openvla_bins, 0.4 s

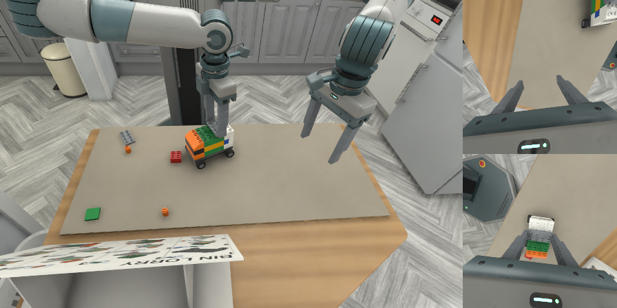R -44 -83 714, -4 67 74, 49 66 -57, 63. L 220 -23 623, -5 67 74, -50 -66 56, 90. Base. Camera 594, 5 -67 -74

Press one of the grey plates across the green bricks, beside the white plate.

150 93 105 124 124 132 105 128 128 128 128 128 128 178 128 128 128
